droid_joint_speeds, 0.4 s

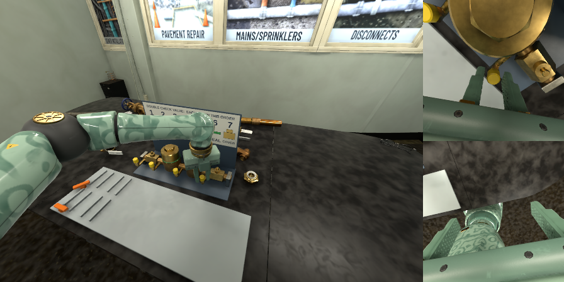R joints 160 61 -95 116 -112 157 -169, 339 -285 408, 0 -1 -100, -25 -97 0, 110. L joints 108 19 -103 83 124 -95 114, 569 77 78, -1 1 -100, 37 -93 -1, 28. Torso joints 201. Base. Head 6 36. Camera 216 8 499, 80 8 -59, 10 -100 0

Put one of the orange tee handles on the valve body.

[0.00, 0.00, 0.00, 0.00, 0.00, 0.00, 0.00, 0.00, 0.31, 0.10, 0.04, 0.08, 0.36, -0.24, 0.10, 0.75, 0.000, 0.000, 0.000, 0.000, 0.00, 0.00]
